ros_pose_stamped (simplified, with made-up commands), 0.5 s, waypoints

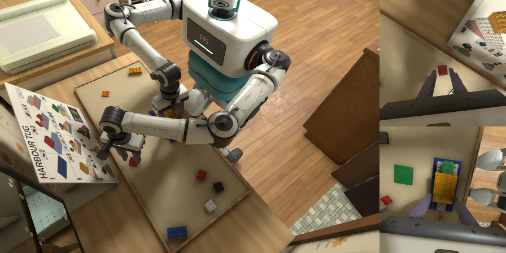R 355 62 64, 0 0 -100, -100 8 0, 73. L 573 99 53, 0 0 -100, 59 -81 0, 42. Base. Camera 638 489 816, -36 -40 -84, -77 64 2
right_pose: {position: {x: 0.3550, y: 0.0624, z: 0.0644}, orientation: {x: -0.678, y: 0.735, z: -0.003, w: 0.001}}
right_gripper: {position: 0.0725}
left_pose: {position: {x: 0.5734, y: 0.0994, z: 0.0533}, orientation: {x: -0.951, y: -0.309, z: 0.000, w: 0.001}}
left_gripper: {position: 0.0415}
base: {forward: 0.0000, left: 0.0000, turn_left: 0.000}

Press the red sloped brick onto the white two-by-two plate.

right_pose: {position: {x: 0.3491, y: 0.0200, z: 0.0957}, orientation: {x: -0.727, y: 0.687, z: -0.003, w: 0.002}}
left_pose: {position: {x: 0.5732, y: 0.0998, z: 0.0533}, orientation: {x: -0.951, y: -0.309, z: 0.000, w: 0.001}}
base: {forward: -0.0001, left: 0.0000, turn_left: 0.000}
